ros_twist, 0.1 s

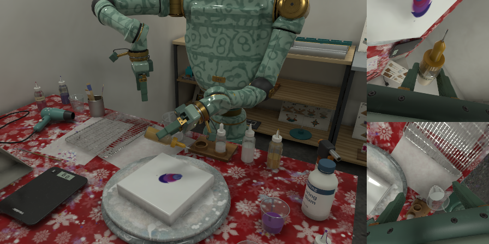R 443 -181 225, 1 1 -100, -72 -70 -1, 100. L 623 8 185, 79 -51 -32, 57 43 70, 37. Base. Camera 1235 415 623, -78 -42 -47, -47 88 -2

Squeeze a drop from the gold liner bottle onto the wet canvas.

right_twist: {linear: {x: 0.000, y: 0.000, z: 0.000}, angular: {x: 0.00, y: 0.00, z: 0.00}}
right_gripper: {position: 0.100}
left_twist: {linear: {x: 0.225, y: -0.025, z: -0.035}, angular: {x: -1.63, y: 0.73, z: 0.55}}
left_gripper: {position: 0.036}
cmd_vel: {linear: {x: 0.000, y: 0.000}, angular: {z: 0.00}}
